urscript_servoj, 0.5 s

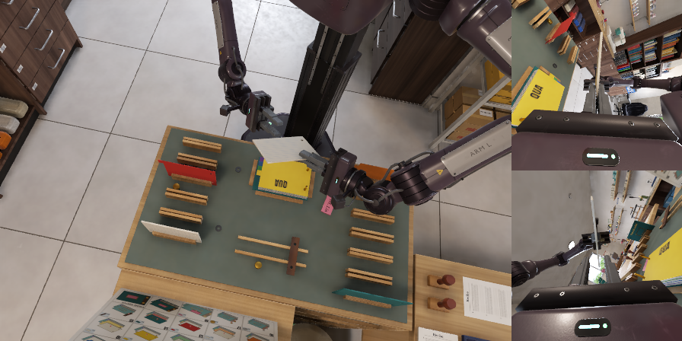R joints 3 29 -61 84 -7 54 -97, 322 78 155, 25 90 37, 43 24 -87, 26. L joints 71 82 -114 105 -11 54 101, 370 200 213, 4 -96 -27, -45 -26 86, 3. Torso joints 906. Base. Camera 770 323 988, -34 -22 -91, -65 76 6
servoj([0.0448, 0.5061, -1.0588, 1.4620, -0.1164, 0.9498, -1.6910]) # right
rq_move(196) # right
servoj([1.2388, 1.4228, -1.9961, 1.8366, -0.1883, 0.9401, 1.7572]) # left
rq_move(248) # left
set_torso([0.906])
set_base([0.000, 0.000, 0.0000])

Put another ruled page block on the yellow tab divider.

servoj([0.0648, 0.5078, -1.0694, 1.4528, -0.1262, 0.9634, -1.6978]) # right
servoj([1.2157, 1.4133, -1.9948, 1.8375, -0.1489, 0.9417, 1.7837]) # left
rq_move(255) # left
set_base([0.000, 0.000, -0.0002])
